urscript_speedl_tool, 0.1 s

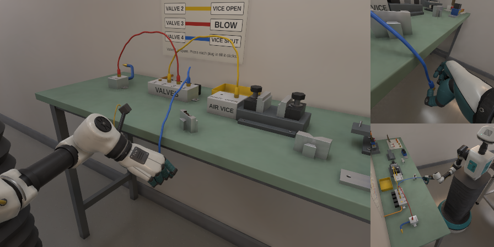R -71 424 589, 20 88 44, 93 -2 -38, 20, tips 16 23 106, 17 72 107, 6 44 74, -10 41 66, -21 39 59. Base. Camera 1181, 0 41 91, 100 0 0

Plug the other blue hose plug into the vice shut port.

speedl(in_tool([0.000, 0.000, 0.000, 0.00, 0.00, 0.00]), a=5)
rq_move(219)
set_thumb([0.000, -0.012, -0.004])
set_index([0.000, 0.017, 0.001])
set_middle([0.000, 0.010, 0.005])
set_ring([0.000, 0.000, 0.000])
set_little([0.000, 0.000, 0.000])
set_base([0.000, 0.000, 0.00])
